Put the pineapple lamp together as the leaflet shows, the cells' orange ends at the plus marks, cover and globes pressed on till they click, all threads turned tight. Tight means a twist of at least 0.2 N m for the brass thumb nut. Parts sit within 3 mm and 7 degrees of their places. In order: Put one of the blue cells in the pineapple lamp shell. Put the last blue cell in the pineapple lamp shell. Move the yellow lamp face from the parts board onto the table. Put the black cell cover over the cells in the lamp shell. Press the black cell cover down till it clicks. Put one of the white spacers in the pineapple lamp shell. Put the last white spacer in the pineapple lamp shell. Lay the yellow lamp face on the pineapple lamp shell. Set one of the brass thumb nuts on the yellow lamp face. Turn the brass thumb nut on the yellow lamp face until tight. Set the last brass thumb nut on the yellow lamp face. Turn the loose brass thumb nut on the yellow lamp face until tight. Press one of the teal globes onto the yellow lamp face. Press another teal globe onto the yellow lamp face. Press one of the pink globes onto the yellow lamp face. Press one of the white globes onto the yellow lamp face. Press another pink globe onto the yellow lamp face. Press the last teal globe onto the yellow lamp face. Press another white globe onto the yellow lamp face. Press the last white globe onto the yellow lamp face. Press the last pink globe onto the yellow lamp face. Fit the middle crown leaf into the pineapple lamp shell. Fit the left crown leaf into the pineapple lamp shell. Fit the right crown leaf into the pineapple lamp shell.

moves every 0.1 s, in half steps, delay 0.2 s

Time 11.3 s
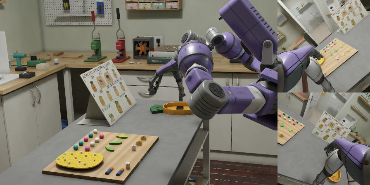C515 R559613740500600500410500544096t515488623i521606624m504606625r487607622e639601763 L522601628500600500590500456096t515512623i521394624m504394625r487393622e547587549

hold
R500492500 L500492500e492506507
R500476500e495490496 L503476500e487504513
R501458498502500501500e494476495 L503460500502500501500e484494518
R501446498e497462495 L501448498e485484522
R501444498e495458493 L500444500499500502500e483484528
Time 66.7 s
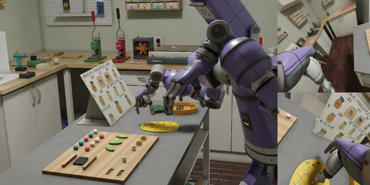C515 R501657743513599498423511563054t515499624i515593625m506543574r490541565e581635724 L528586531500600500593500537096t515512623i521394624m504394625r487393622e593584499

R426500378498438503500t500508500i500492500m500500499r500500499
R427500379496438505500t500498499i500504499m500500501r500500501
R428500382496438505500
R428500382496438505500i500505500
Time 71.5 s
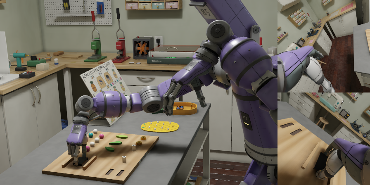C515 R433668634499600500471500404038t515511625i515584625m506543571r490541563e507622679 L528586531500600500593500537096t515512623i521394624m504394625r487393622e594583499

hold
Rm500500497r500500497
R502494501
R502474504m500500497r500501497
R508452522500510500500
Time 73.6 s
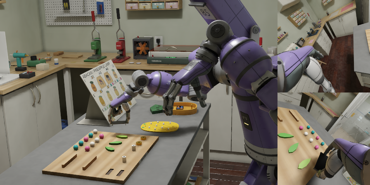C515 R471655711499600499400499500038t515511624i515584625m506544563r489542556e566628729 L528586531500600500593500537096t515512623i521394624m504394625r487393622e593584499

R585506612501560498500
R589506611500560497500
R593506609500560497500
R594508604500560497500
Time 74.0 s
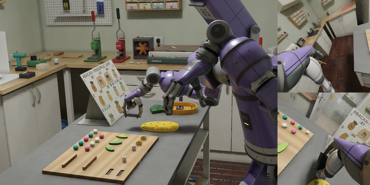C515 R487655735499600500408499540038t515511624i515584625m506544563r489542556e581633726 L528586531500600500593500537096t515512623i521394624m504394625r487393622e593584499

R596508601500560497500
R599508601500560497500
R600508599500560497500
R600510596498560496500
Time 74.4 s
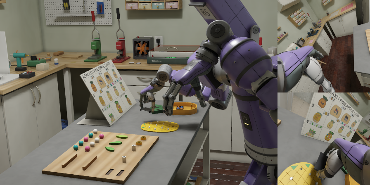C515 R506655756499600500433499574038t515511624i515584625m506544563r489542556e591636722 L528586531500600500593500537096t515512623i521394624m504394625r487393622e593584499

R603508599498560496500e518494499
R598510595500558497500e513492503
R593514591500556497500e505494504
R587522584498552499500e499496504
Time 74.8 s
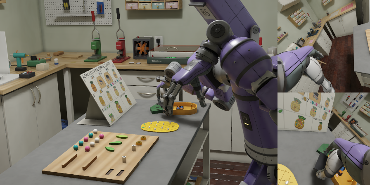C515 R526655777499600500469500595038t515511624i515584625m506544563r489542556e596636720 L528586531500600500593500537096t515512623i521394624m504394625r487393622e593584499

R580530576498548499500
R563540560500536497500
R543548539500524497500
R522542517498512499500
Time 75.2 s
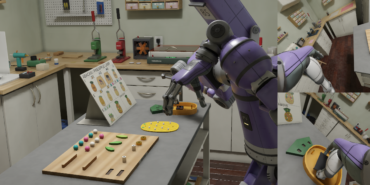C515 R544658794499600500505500600038t515511624i515584625m506544563r489542556e596634722 L528586531500600500593500537096t515512623i521394624m504394625r487393622e593584499

R509526505
R503510500
R501504498501500498500
hold
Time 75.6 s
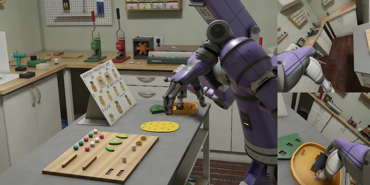C515 R549664800499600500517501599038t515511624i515584625m506544563r489542556e595635721 L528586531500600500593500537096t515512623i521394624m504394625r487393622e593584499

hold
R498506499502500501500
R497510500503498502500
R498512499
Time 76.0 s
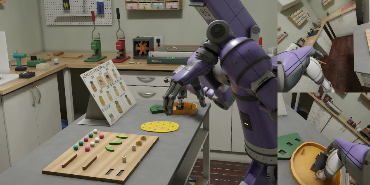C515 R550665800500600500517500599038t515511624i515584625m506544563r489542556e595635721 L528586531500600500593500537096t515512623i521394624m504394625r487393622e593584499

R500510500
R500508500
R500506500
R500504500
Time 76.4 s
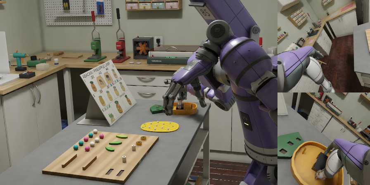C515 R549667800499600502516499599038t515511624i515584625m506544563r489542556e596636720 L528586531500600500593500537096t515512623i521394624m504394625r487393622e593584499

hold
hold
R500500497
hold
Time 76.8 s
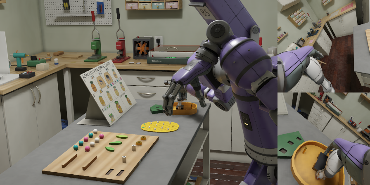C515 R549667800499600502516499599038t515511624i515584626m506544563r489542556e596636720 L528586531500600500593500537096t515512623i521394624m504394625r487393622e593584499

R500500500
R500502503
hold
R500502500
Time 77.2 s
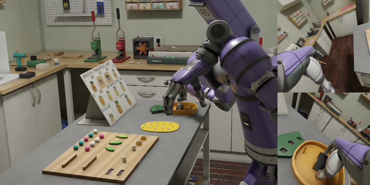C515 R549668800499600502516499599038t515512624i515585626m506544563r489542556e596637720 L528586531500600500593500537096t515512623i521394624m504394625r487393622e593584499

hold
R500502500
hold
Rt502512499i501487499
R500502500t502519498i501480498
R500504500t502520497i502479497
R500506500t502521497i502479497r500501500
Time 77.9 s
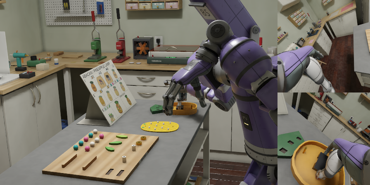C515 R549668800499600502516499599038t515512624i515584625m506544563r489542556e595637720 L528586531500600500593500537096t515512623i521394624m504394625r487393622e593584499

R500508500
R500512500
R500514500
R500518500
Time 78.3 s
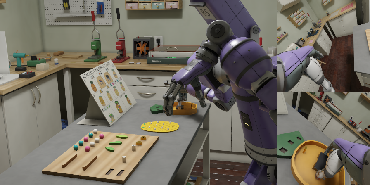C515 R549668800499600502516498599037t515512624i515584625m506544563r489543556e595637719 L528586531500600500593500537096t515512623i521394624m504394625r487393622e593584499

R500520500500500500500
hold
hold
hold
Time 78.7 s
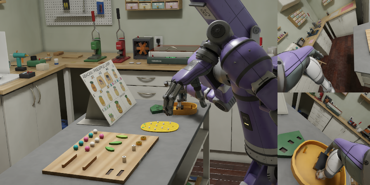C515 R549669800499600503515498599037t515512624i515583625m506544563r489543556e595637719 L528586531500600500593500537096t515512623i521394624m504394625r487393622e593584499

R501506498t501511499i501490500
R501496498t500501500i500500501
R500496500t500499500i500501500
R500496500t500498500
R500494500t500498500i500501500
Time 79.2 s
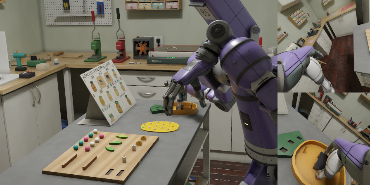C515 R549668800499600502516498599039t515511624i515586625m506544563r489543556e596637719 L528586531500600500593500537096t515512623i521394624m504394625r487393622e593584499

R500490500t500497500i500502500
R500484500t500495500i500505500m500499504r500498504
R500480500i500503500m500500506r501497506
R500486500m500500506r501497507
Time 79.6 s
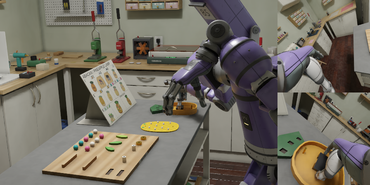C515 R549667800499600502516498599043t515508624i515587625m506544563r489543556e596637719 L528586531500600500593500537096t515512623i521394624m504394625r487393622e593584499

Rm500500506r500499505
Rm500499505r500500504
hold
R500498500t499503500i500497500m500500502
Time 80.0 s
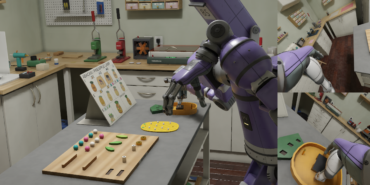C515 R549665800499600502516498599047t516504624i515590625m506544571r490540564e596636720 L528586531500600500593500537096t515512623i521394624m504394625r487393622e593584499

R500498503498500499500t499509500i500491500
R501496506497500498500t500512500i500487500
R499498504t500511500i500488500
R499500502498500499500t500510500i500488500
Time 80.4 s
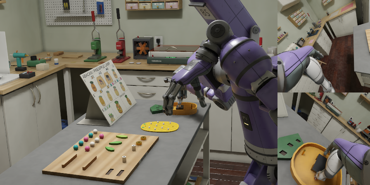C515 R549664800499600502516499599042t515508624i515586625m506543574r490540566e595636720 L528586531500600500593500537096t515512623i521394624m504394625r487393622e593584499

R499504502t500509500i500488500
R500508500t500509500i500488500
R500510500t500510500i500495500
R500512500t500503500i500497500
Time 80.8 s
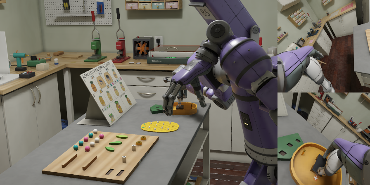C515 R549664800500600500516500599020t515521624i515570625m506543574r490540566e595635721 L528586531500600500593500537096t515512623i521394624m504394625r487393622e593584499

R500514500t501509498i502488497m500500499r500500499
R500520500t503523492i505474491m500500497r500500497
R502524501t504533486i506467484
R503526502t503527489i502481490m500500497r500500497
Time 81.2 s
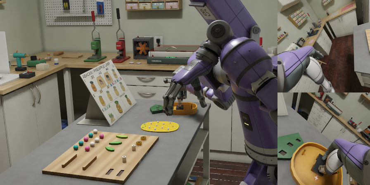C515 R549665800500600501515499599007t515529624i516558624m506543574r490540565e595635721 L528586531500600500593500537096t515512623i521394624m504394625r487393622e593584499

R503526502t503516494i500493496m500500497r500500497
R500502503500500500500t501493503i497517506m500500499r500500499
Rt502492504m500500504r500500505
R499504504m500500505r500500505
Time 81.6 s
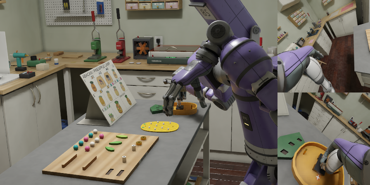C515 R548666800499600501515499599000t513538621i519546620m506544570r490540562e594636721 L528586531500600500593500537096t515512623i521394624m504394625r487393622e593584499

hold
Ri498505501
Rt502494502i498504501
R500500500t501487502i497510501
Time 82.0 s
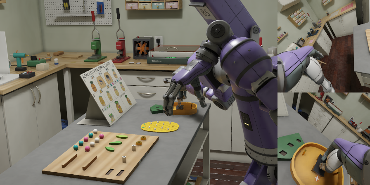C515 R549666801499600501515499599001t514535624i517560625m506543574r490540566e594636721 L528586531500600500593500537096t515512623i521394624m504394625r487393622e593584499

R500486500t502482501i498514501
R498474499t501483500i498512500
R498464499t500495499i500503499
R501462498t499503499i501497499
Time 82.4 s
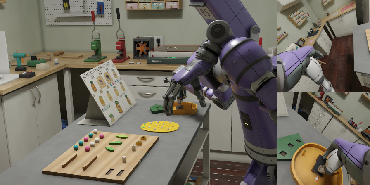C515 R548664801499600500515500599021t516521625i514571626m506544574r490540566e594635721 L528586531500600500593500537096t515512623i521394624m504394625r487393622e593584499

R502462501t499506500
R500472500
hold
hold
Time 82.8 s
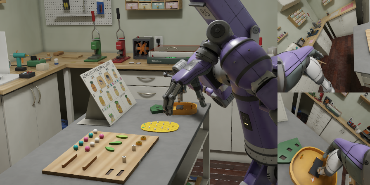C515 R549656801499600501515499599020t515522624i515571625m506543574r490540566e594633723 L528586531500600500593500537096t515512623i521394624m504394625r487393622e593584499

hold
R500498500 L500498500
R500490500499500502500e490498497 L502484501499500502500e495494503
R497474500e478492493 L504462501e494480508
R497458500499500502500e472482491 L504444501500500503500e496466512
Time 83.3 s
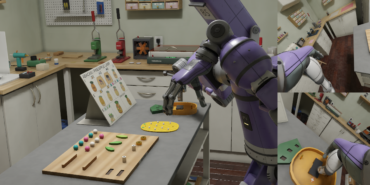C515 R549655800499600500515500599018t515524625i515570625m506543574r490540566e594632724 L528585531500600500593500537096t515512623i521394624m504394625r487393622e593584499

R498450499499500502500e472476493 L502442501499500502500e499460514
R500448500e472476493 L502448501e500460516
R502454501e471476492 L499458502500500500500e502464517
R502466501502500497500e471480488 L496478499502500497500e512476517
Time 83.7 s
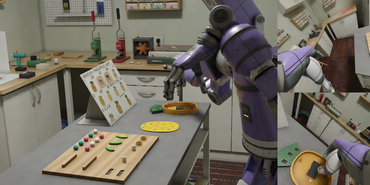C515 R548646800497600499515501599018t515524625i515570625m506543574r490540566e589629722 L529574532498600499593502537096t515512623i521394624m504394625r487393622e592578501

R503484500e474492487 L492500497501500496500e506494512
R503494500501500496500e483500492 L495508496e501504506
hold
L502494501
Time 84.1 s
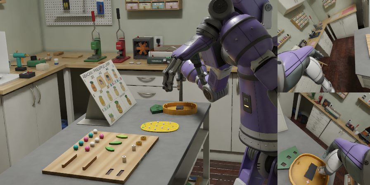C515 R548640800499600500515500599018t515524625i515570625m506543574r490540566e583626720 L528570531500600500593500537096t515512623i521394624m504394625r487393622e593572505

hold
R497500498500498500500t500502500
R490502480500490500500t500504499i500498500
R482504458500478500500t501511497i502490498m500500498r500500498
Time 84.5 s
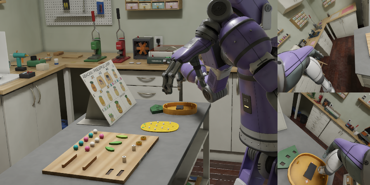C515 R549640800500600500515500599018t515524625i515570625m506543574r490540566e583626720 L528571531500600500593500537096t515512623i521394624m504394625r487393622e593573505

R470506425500462500500t500501500i500498501m499500500r500500501
R460508402500450500500t500506499i500496499m500500499r500500499
R452510386500440500500t499495501i499503501m500500501r500500501
R449510378499434502500
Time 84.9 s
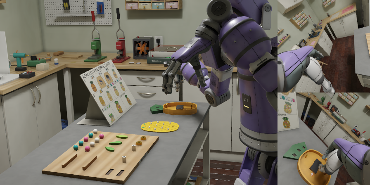C515 R544641790500600501496499600010t516530624i516566625m506543573r490540566e585630716 L528570531500600500593500537096t515512623i521394624m504394625r487393622e593573505

R448510375499434502500
R448512372497434500500
R448512372498434499500
R447512374498432499500
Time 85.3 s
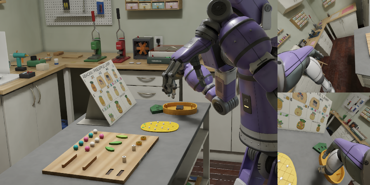C515 R533643765500600501453499588014t515526624i515568625m506543574r490540566e592636704 L528570531500600500593500537096t515512623i521394624m504394625r487393622e593573505

R447510377497434500500
R447512374497434500500
R447510374499434502500
R447510377499434502500e515486522
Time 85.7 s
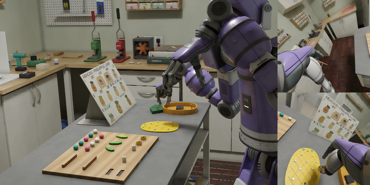C515 R524645742500600501421500562014t515526624i515568625m506543574r490540566e597638698 L528570531500600500593500537096t515512623i521394624m504394625r487393622e593573505

R447510374497432500500e507482536
R449514374498432499500
R448512375497434500500
R445512373497434500500
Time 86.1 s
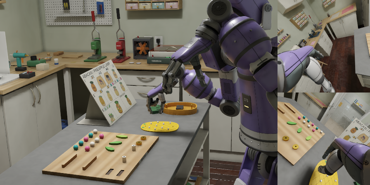C515 R512648713500600501401500514014t515526624i515568625m506543574r490540566e599637700 L528570531500600500593500537096t515512623i521394624m504394625r487393622e593573505

R445510373499434502500
R447510377500434500500
R447510374498432499500
R445510373498432499500e400498498
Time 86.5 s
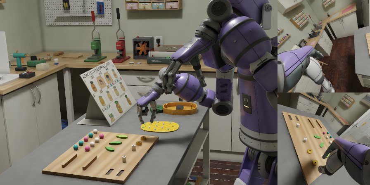C515 R501650688500600501405500468014t515526624i515568625m506543574r490540566e589636704 L528570531500600500593500537096t515512623i521394624m504394625r487393622e593573505

R445512373499434502500e395498481
R447512374499434502500e393494471
R449512381499436502500e394488463
R449512384499438502500e396484451
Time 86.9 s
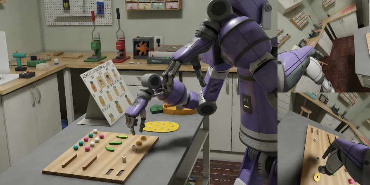C515 R490653662500600501430501428014t515526624i515568625m506543574r490540566e569636704 L528570531500600499593500537096t515512623i521394624m504394625r487393622e593573505

R453516392498444499500e408482443
R459520404498450499500e420482440
R467524428499462502500
R479526455499476502500
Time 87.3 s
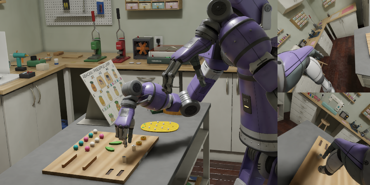C515 R480655639500600501467501406014t515526624i515568625m506543574r490540566e548633695 L528570531500600499593500537096t515512623i521394624m504394625r487393622e593573505

R490516480499488502500
hold
R498502499
hold
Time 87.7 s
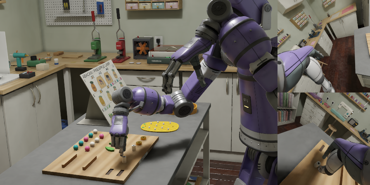C515 R476659630500600500482500402014t515526624i515568625m506543574r490540566e540631687 L528570531500600500593500537096t515512623i521394624m504394625r487393622e593573505

R500504500
R503512500
R506524499
R506532499501502498500
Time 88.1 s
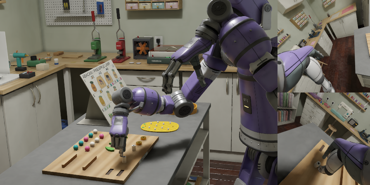C515 R476660630499600500482500402014t515526624i515568625m506543574r490540566e540631687 L528570531500600500593500537096t515512623i521394624m504394625r487393622e593573505

R503532500
R503522500
R500508500
hold
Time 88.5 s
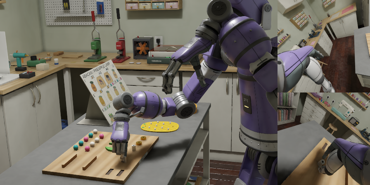C515 R477665630500600501481501402014t515526624i515568625m506543574r490540566e542632687 L528570531500600500593500537096t515512623i521394624m504394625r487393622e593573505

hold
Rt501502500i500497500
Rt500504500i500495500
Rt500504500i500495500
Rt500504500i500495500
Rt500503500i500495500
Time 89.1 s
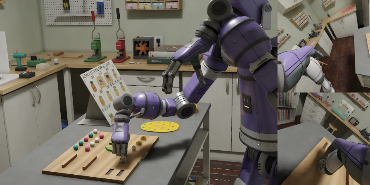C515 R477666630500600501481501402011t515528624i515565626m506543574r490540566e542632687 L528570531500600500593500537096t515512623i521394624m504394625r487393622e593573505

Rt500503500i500494500
Rt500503500i501494500
Rt500501500i500497499
Rt500505499i501494498m500500499r500500499
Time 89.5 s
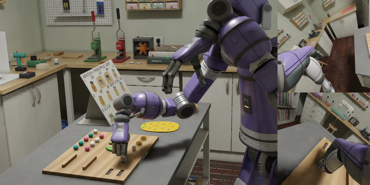C515 R477666630500600501481501402005t515531624i516560626m506543574r490540566e542632687 L528570531500600500593500537096t515512623i521394624m504394625r487393622e593573505

Rt501510497i502491496m500500497r500500497
Rt501512496i502490496
Rt502513496i502489496m500500497r500500497
Rt501512497m500500497r500500497
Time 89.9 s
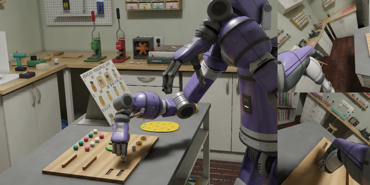C515 R477666630500600501481501402003t515532624i516557625m506544573r490540565e542632687 L528570531500600500593500537096t515512623i521394624m504394625r487393622e593573505

Rt501511497m500500497
Rm500500497r500500497
R500496500
R502478501m500500497r500501497
